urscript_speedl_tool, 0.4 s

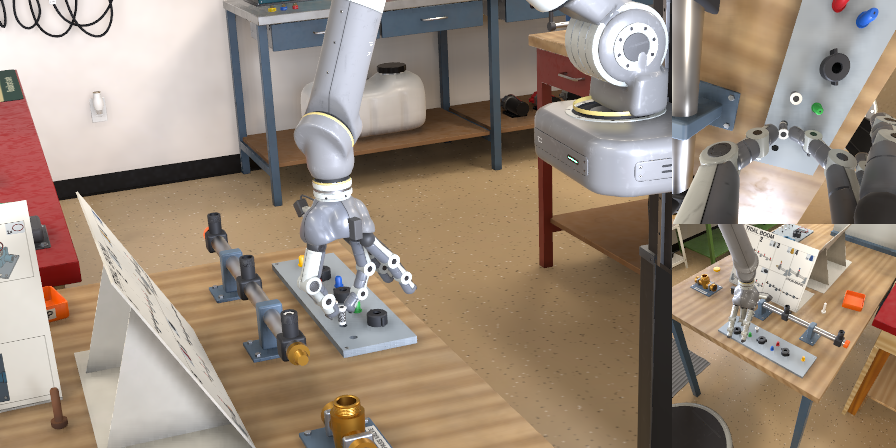R -40 682 1641, 0 100 0, 83 0 55, 12, tips 0 -19 176, 30 114 165, 0 16 178, -30 112 166. Base. Camera 735, -2 32 95, 100 7 0

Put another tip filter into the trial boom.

speedl(in_tool([0.092, -0.053, -0.102, 0.00, 0.00, -0.02]), a=5)
rq_move(255)
set_thumb([0.000, 0.000, 0.000])
set_index([0.000, -0.001, 0.001])
set_middle([0.000, 0.000, 0.000])
set_ring([0.000, -0.009, 0.006])
set_base([0.000, 0.000, 0.000])
